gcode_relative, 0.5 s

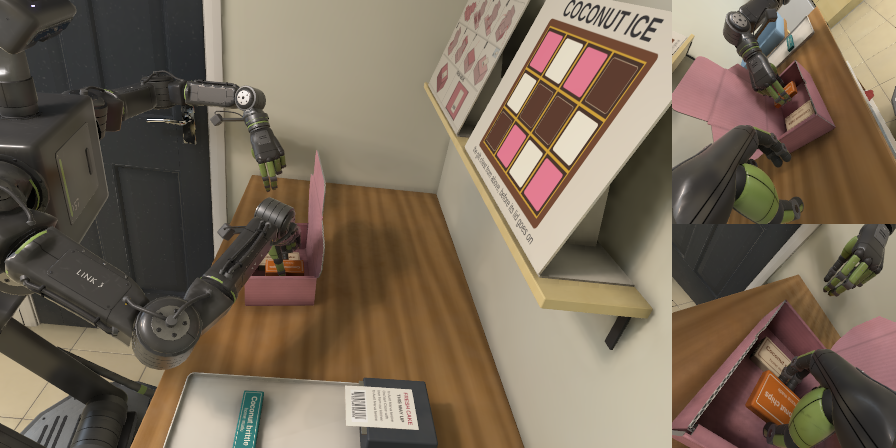R 496 19 61, 20 1 -98, 0 100 1, 47, tips 16 15 125, 23 77 125, 6 77 125, -10 43 56, -22 42 51. L 461 291 145, 20 4 -98, -23 97 0, 45, tips 15 -17 124, 23 -77 126, 7 -77 125, -10 -40 66, -21 -39 59. Base. Camera 445 -849 706, 16 84 -51, 99 -13 10

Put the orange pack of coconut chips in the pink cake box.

T1 G91 G1 X-0.6 Y0.2 Z-36.0 A0.0 B0.0 C0.0 S32.3
T2 G91 G1 X0.0 Y0.0 Z0.0 A0.0 B0.0 C0.0 S45.0
